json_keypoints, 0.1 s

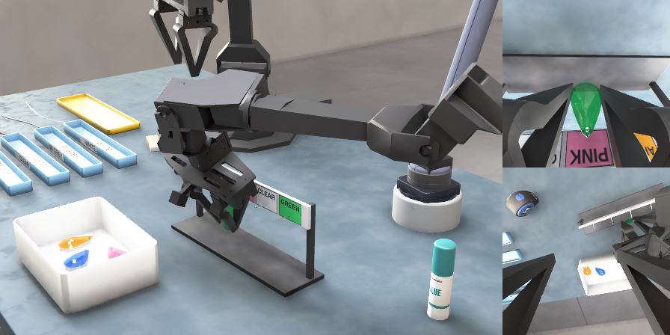R 322 -148 1052, 0 -3 -100, 7 100 -3, 66. L 314 -39 861, -39 -17 -91, 20 -97 10, 28. Camera 691 732 1292, -44 -81 -38, -88 48 -1
{"right": {"points": [321.3, -144.2, 1172.2, 318.6, -190.7, 1053.5, 324.5, -104.9, 1051.0]}, "left": {"points": [360.5, -19.0, 970.0, 319.0, -62.6, 863.4, 309.3, -15.9, 858.9]}}

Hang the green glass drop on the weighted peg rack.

{"right": {"points": [321.2, -144.3, 1172.3, 318.5, -190.7, 1053.6, 324.4, -105.0, 1051.1]}, "left": {"points": [362.4, -9.7, 964.2, 318.2, -48.3, 857.3, 309.8, -5.5, 854.2]}}
